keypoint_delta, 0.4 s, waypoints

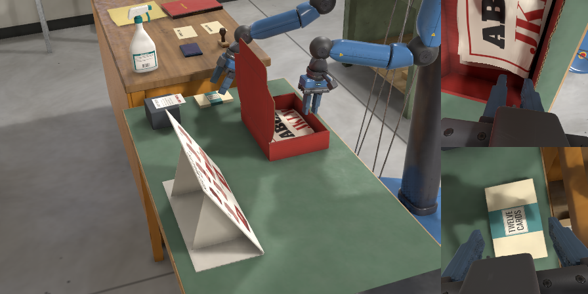R -71 1034 1996, -49 85 -16, -32 -1 95, 94. L 247 978 1673, -14 99 -5, 95 15 29, 24. Base. Camera 1094, -3 55 83, 100 6 0

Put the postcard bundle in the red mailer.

R500534500501499499499499498 L500500499 B500501500
